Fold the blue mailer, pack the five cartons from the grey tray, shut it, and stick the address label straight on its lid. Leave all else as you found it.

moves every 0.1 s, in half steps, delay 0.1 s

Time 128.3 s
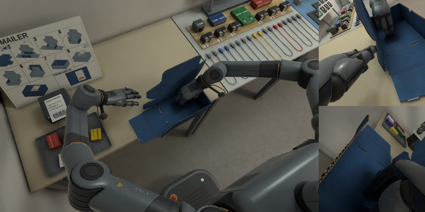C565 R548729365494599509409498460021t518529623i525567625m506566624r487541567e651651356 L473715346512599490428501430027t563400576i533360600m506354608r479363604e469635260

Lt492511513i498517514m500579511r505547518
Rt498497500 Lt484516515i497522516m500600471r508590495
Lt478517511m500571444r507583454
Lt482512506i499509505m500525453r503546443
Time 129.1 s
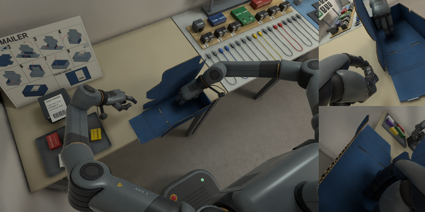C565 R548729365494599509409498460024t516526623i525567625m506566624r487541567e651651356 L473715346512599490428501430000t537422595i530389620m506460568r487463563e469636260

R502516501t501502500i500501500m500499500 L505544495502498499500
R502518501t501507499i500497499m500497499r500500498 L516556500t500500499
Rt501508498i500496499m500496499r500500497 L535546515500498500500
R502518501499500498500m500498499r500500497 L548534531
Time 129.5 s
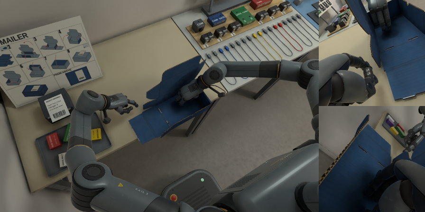C565 R548729365494599509408499460023t516526623i525567624m506564624r487541565e651651356 L476723346512599491429502430000t535423594i530390621m506460565r487462559e469639260

Rr500500497 L552532534
Rt501503500r500500497 L542524511
Rt501500501i500500501m500501501r500500497 L528510472
Rt501499501r500500497 L523500446504500499500
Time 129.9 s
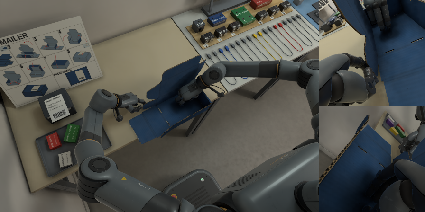C565 R548730365494599508409498460014t517533622i525564623m506563623r487541561e651652356 L486729349512599490429502430000t535423594i530390621m506460565r487462559e471643264

Rm500501501r500501499 L533498444509498495500e476480434
Rt500497500i500501500m500501500 L546502455517498495500e480490439
Rt500497501i500502501m500501500r500500502 L558504470524500498500e485504438
Rt500497501m500501500r500500503 L565504489527500501500
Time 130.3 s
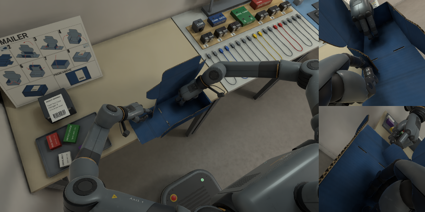C565 R548730365494599509409498460015t517532622i525563623m506564624r487541560e651652356 L494729338514599500430510429000t535423594i529391621m506460565r487462559e467639252

Rt500496501 L566510505529500500500
Rm500501500r500500502 L558514524527500501500i500499499
Ri500503501r500499502 L550512540524500506500i500498499
L539508554520500507500
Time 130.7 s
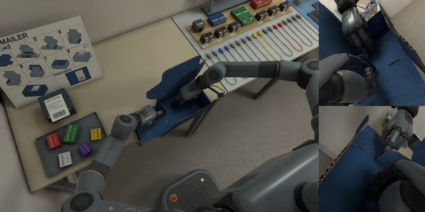C565 R548729365494599509409498460016t516532622i525563624m506566624r487541563e651652356 L507731341512597520430522432000t535423594i529391621m506460565r487462559e466645244

L527508561516500506500
Rr500500501
L497500488498500499500
L481496453490500494500i500499500
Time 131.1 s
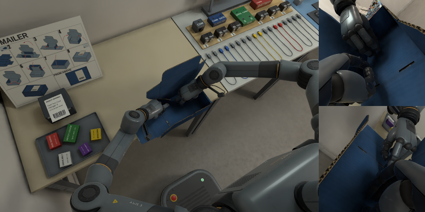C565 R548729365494599508409498460016t517532622i525563624m506566624r487540565e651652356 L512732350508595529429526435000t535423594i530390620m506460565r487462559e468652249

Rt500496501 L470496448483500492500
L458494458480500493500
L449490472474500497500i500501500
Rr500500501 L457490485479500497500
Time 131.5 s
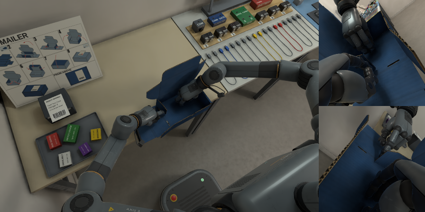C565 R548729365494599509409498460017t516531623i525563624m506566624r487540565e651652356 L505730339513598517430521432000t535423594i530389620m506460565r487462559e466646243

L478496496487500499500
hold
hold
hold
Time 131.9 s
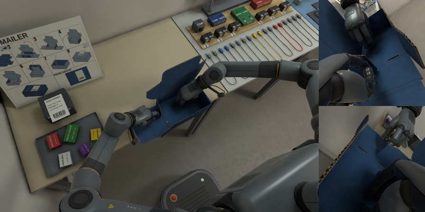C565 R548729365494599509409498460017t517532623i525563624m506566624r487540566e651652356 L501729337513599509430516430000t535423594i530390620m506460565r487462559e465641245

hold
hold
L502502506
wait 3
L500496477505488505500
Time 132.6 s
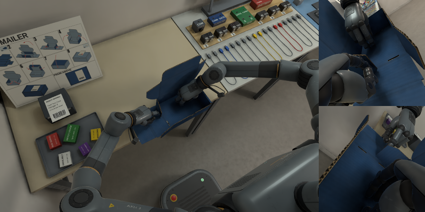C565 R548729365494599509409498460017t517532623i525563624m506566624r487540566e651652356 L501729338513599509430516430000t535423594i530390620m506460565r487462559e466641245

L504492451511476511500
L504492437514472513500
L506492436513472511500
L506496436511472510500
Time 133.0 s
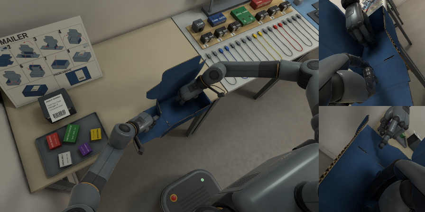C565 R548729365494599509409498460017t517532623i525563624m506566624r487540566e651652356 L501728329505598517439517422000t535423594i530390620m506460565r487462559e464638233

L505498434510474508500
L506500438509480502500
L504500445505488497500
L504502451503492495500
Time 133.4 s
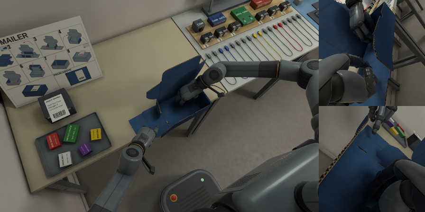C565 R548729365494599509409498460017t517531623i525563624m506566624r487540566e651652356 L502727315496597525454520413000t535423594i530390620m506460565r487462559e467639213

L504504451502492493500
L503502448498500486500
L502500446492508477500e526502450
L518508474493508481500e510510483
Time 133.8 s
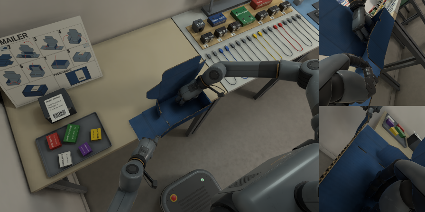C565 R548729365494599509409498460017t517531623i525564624m506566624r487540566e651652356 L504727303501597526459524412000t535423594i530390620m506460565r487462559e473642198

L538522511e493528520
L550530532498502499500
L549530537
L518518537500502500500
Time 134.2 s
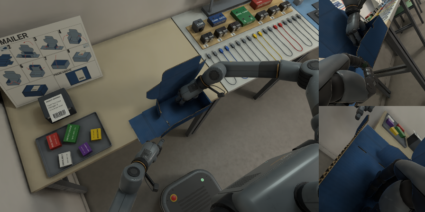C565 R548729365494599509409498460017t517531623i525563624m506566624r487540566e651652356 L511731302510597522457524413000t535423594i530390620m506460565r487462559e473646200

L479506539500504500500
L460500546499512498500
L463496553500520500500
L473494561500522500500
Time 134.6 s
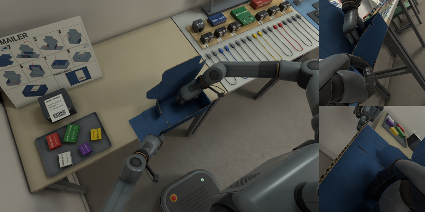C565 R548729365494599509409498460017t517531623i525564624m506566624r487540566e651652356 L510733311511597522453525415000t535423594i530390620m506460565r487462559e470649208

L484492564500522500500
L497494565499524498500
L507496564498526499500i500498500
L521500563496526499500
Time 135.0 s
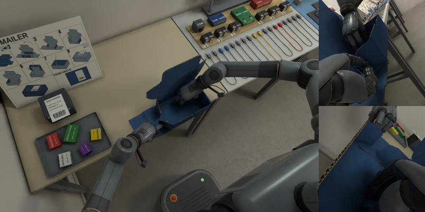C565 R548729365494599509409498460017t517531623i525563624m506566624r487540566e651652356 L506731323515597520439525425000t535423594i529391621m506460565r487462559e468653221

L534504557495526497500
L545506544495522497500i500498499
L553506527495516497500i500497499
L558506509497510497500
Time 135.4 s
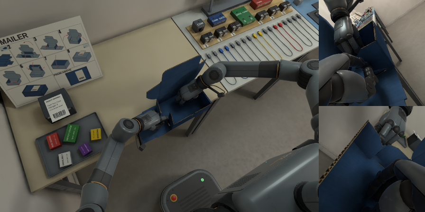C565 R548729365494599509409498460017t517531623i525563624m506566624r487540566e651652356 L513732335520597513426524437000t535423594i529391621m506460565r487462559e468658238

L556506493497504497500i500497499
L516500498i500497498
L469498508501500502500
L444498507503494503500i500499499
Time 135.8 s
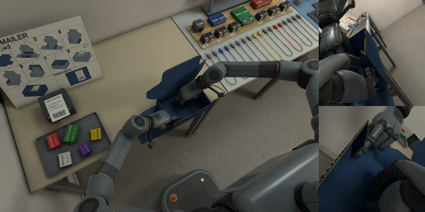C565 R548729365494599509409498460017t517531623i525564624m506566624r487540566e651652356 L523732335522597510424524440000t535423594i530388620m506460565r487462559e469659242

L442498491505488503500i500502501
L447496471505480503500i500503501
L458496458503476503500i500503501
L475496469503482503500
